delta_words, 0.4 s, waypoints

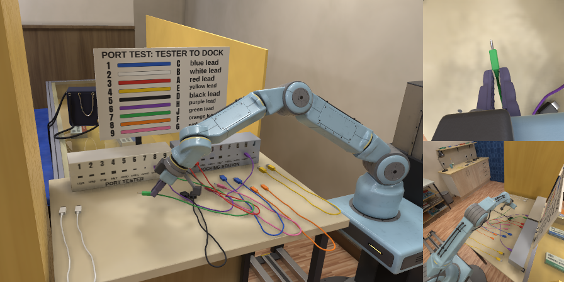R -138 538 923, -58 82 -2, -2 1 100, 9. Base. Camera 599, 2 38 93, 100 -5 0

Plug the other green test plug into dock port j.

R left 12 down 5 near 28 tipnear 13 cw 9 tipleft 1 close 9 B500500500
